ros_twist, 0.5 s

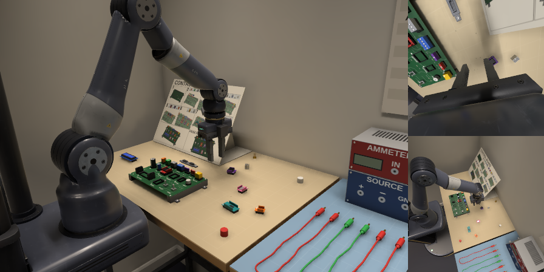R 493 -9 920, 0 0 -100, 100 -8 0, 38. Base. Camera -193 -690 1315, 65 69 -32, 72 -69 -4

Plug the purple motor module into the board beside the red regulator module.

twist: {linear: {x: 0.072, y: -0.056, z: -0.055}, angular: {x: 0.01, y: 0.01, z: 0.73}}
gripper: {position: 0.038}
cmd_vel: {linear: {x: 0.000, y: 0.000}, angular: {z: 0.000}}
